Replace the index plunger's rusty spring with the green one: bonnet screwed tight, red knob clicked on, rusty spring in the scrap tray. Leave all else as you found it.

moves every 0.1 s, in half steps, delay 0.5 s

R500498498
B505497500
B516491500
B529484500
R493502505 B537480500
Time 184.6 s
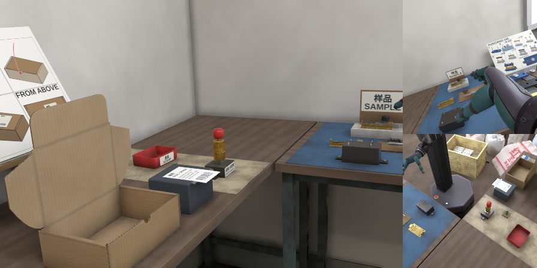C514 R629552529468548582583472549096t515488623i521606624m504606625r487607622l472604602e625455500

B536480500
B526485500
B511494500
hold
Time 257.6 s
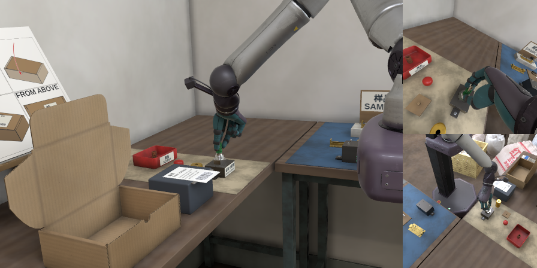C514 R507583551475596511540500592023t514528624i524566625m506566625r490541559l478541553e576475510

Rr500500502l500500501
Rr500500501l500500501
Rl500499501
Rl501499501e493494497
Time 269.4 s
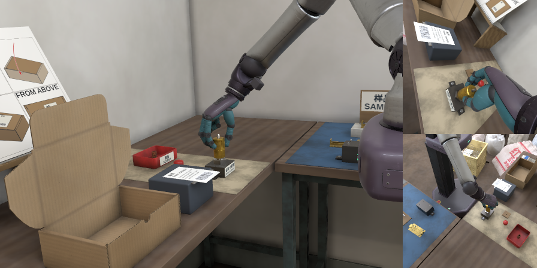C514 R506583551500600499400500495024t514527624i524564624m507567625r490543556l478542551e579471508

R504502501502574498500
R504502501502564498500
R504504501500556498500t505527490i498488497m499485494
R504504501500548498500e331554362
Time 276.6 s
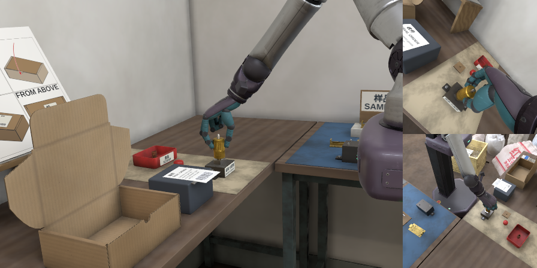C514 R506583552500600499413501550024t513525624i524563625m506563624r490542556l478542551e572464501

R497498495502552500500t505522493i497485495m500490496
R499500496500546500500t505526491i497483494m500488495
R499500494500542500500t505528490
R499500494500542500500
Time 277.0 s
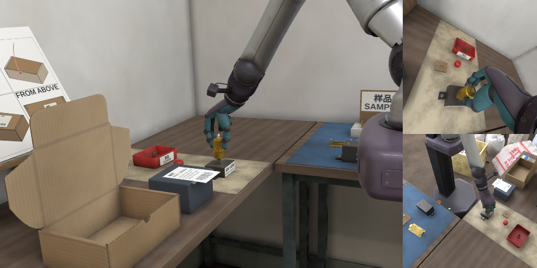C514 R506583552500600499445501583024t514526624i524565626m506564625r490543556l478542551e554460488

R497500493500546500500m499488495
R497500495500572500500
R498500498498602500500i497482494
R499500496498628500500
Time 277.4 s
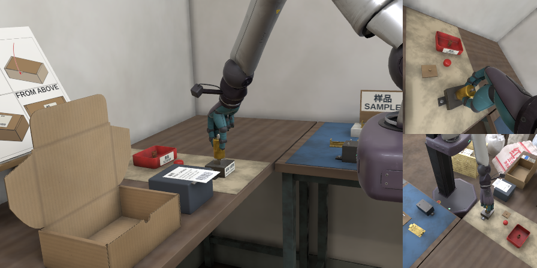C514 R507583552500600500471500596024t515525624i524565626m506564625r490543556l478542551e548460483

R499500494498638500500t505527491i498484495m500489496
R499500494498642500500e445580524
R497500493498642500500t505526491i498486495m500491496
R495500493498644500500t505525492e476606563
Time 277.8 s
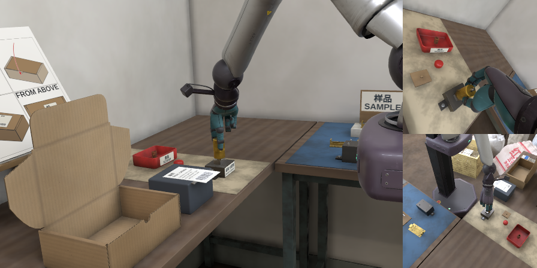C514 R507583552499600501503499600024t515526624i524565626m506564625r490543556l478542551e545462483

R495500493498636500500t504518495i498490497m500494498e504612584
R499500496498594500500t501506499i500496499m500497499
R498500498498538500500t500498500i501500500m500500499
R500500498500468500500t500496500i500502500m500502500
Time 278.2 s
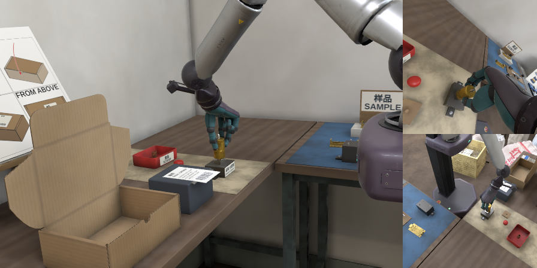C514 R507583552499600500578500563024t515525624i524564626m506563625r490543556l478542551e537473487

R500500498500412500500t500495500i500504500m500504500
R500498500500376500500t501494500i499508499m500507500r500498503l500499501
R500498500500362500500t500498500m500507500r500498506l501498505
R498498498500356500500t500501500i499503499m500504500r500499504l500499504
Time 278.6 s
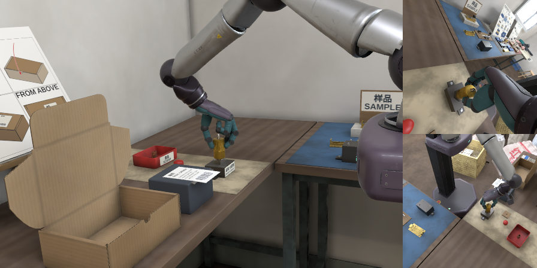C514 R507583551500600500599500510026t514524624i525566626m506565625r490543556l478542551e538486497

R499498496500354500500r500500503l500499503
R497498495500354502500i500499500r500500502l500500502
R499498496500354502500
R499498494500354502500r500500502
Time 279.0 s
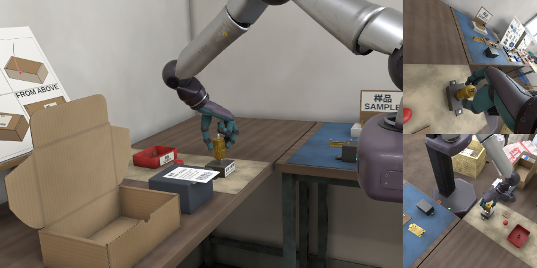C514 R507583552500600500584500554037t515519624i524571625m506570625r490542557l478541552e542475493

R501498492500354500500r500500502l500500502
R501498492500354500500r500500502
R503500493498354500500r500500502
R505500495498354502500l501500501e563526555
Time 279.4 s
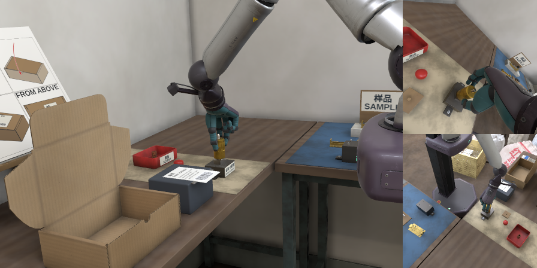C514 R506583552500600500509500600037t515521624i524573625m506573625r490541562l478540556e553464491

R505498497498354502500r500499501
R506498499500354502500r500499501
R506498499500354502500
R508500501500354502500t500501500
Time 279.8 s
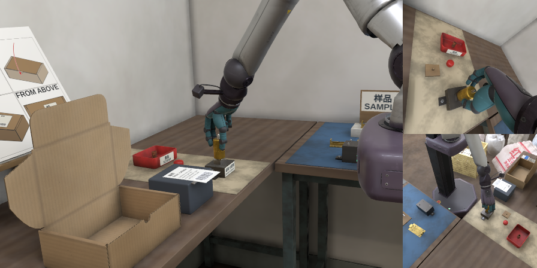C514 R505583552500600501441500581037t515521624i524573625m506573625r490541564l478540558e564461495

R506500501498354500500l500499501
R506500501500356500500e452608548
R506500501500358500500t500500501i500495500m500495500
R504498501498370500500t500502500i499500500m500499500
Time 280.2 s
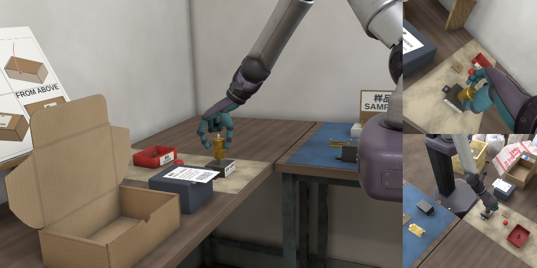C514 R505583551500600500400500501038t515520624i524573625m506573625r490540566l479540559e569468504

R504498501498388500500t501512498i499497500m500496499r500500498l500501498
R502498500498424498500t502524494i499491498m499491497r500500497l501500497
Rt502530491i499486497m499487496r500500497l501500497
Rt502527491r500500497l501501497
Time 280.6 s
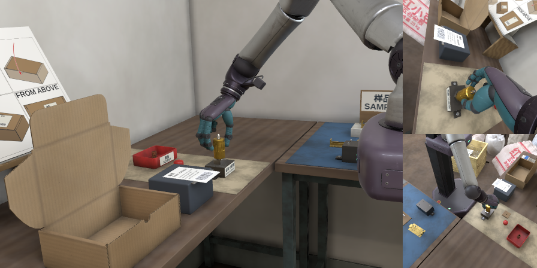C514 R506583551500600500424500435038t515520624i524573625m506573625r490540566l479539560e563484511

Rt501528490i499489497m500489496r500500497l501500497
Rr500500497l500500498
Rr500500497l500500498
R497498495500524502500r500500497l500500498
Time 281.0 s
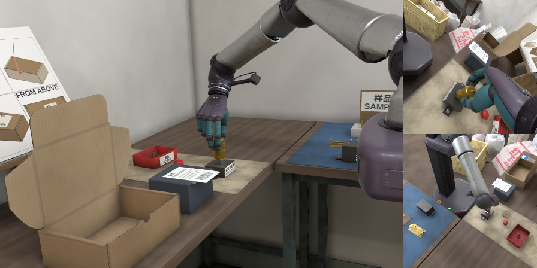C514 R507583552500600500472500404025t516526624i523566624m506567624r490540564l479539558e556496513

R497498495502566502500l500501498
R497498495502606500500
R495498495500632500500r500501499l500501499e561396479
R494498497500642500500
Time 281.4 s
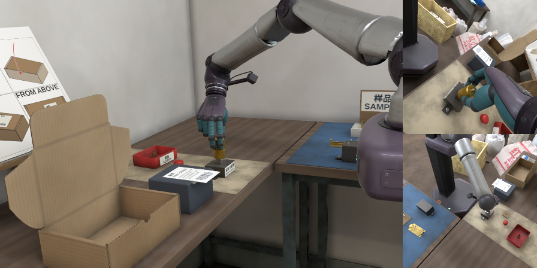C514 R507583552501600500475500403024t517527624i524565624m506566624r490540560l479539555e555497513

R496498497500646502500
R496498497500646502500m500490497r499501499l500501499
R496498497500646502500
R498498500500646500500e504428446
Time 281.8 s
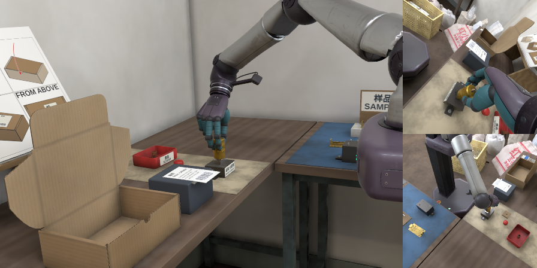C514 R507583552501600500443501418024t516527624i524565624m506566624r491540558l479540552e563486512

R498498500502646500500i498491497r500502499
R500498500502646498500
R500498500502646498500e436466439
R502498500502646500500
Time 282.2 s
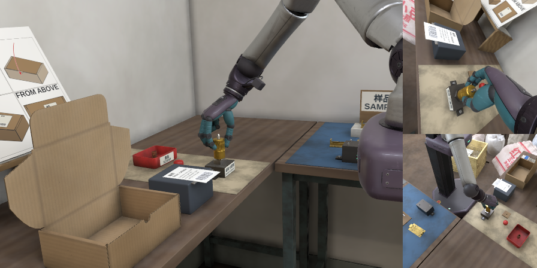C514 R506583551500600500401500484024t516526624i524564624m506566624r490541557l478541551e569470505

R502498500502646500500t505529490i499492498m500489496e410496446
R504498501500646498500
R504498499500646498500
R505500497498646498500
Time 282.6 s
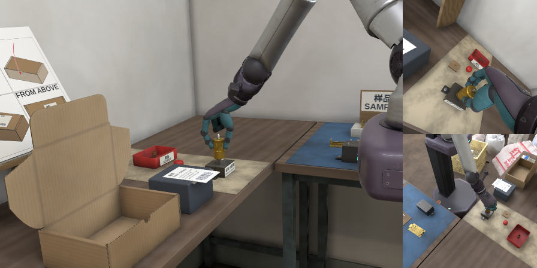C514 R506583551500600499420500560024t514526624i523564624m506566624r490543556l478542551e566462497

R503500496500646498500
R503500494498646498500
R503500494498646498500
R503500494498646500500e446596528
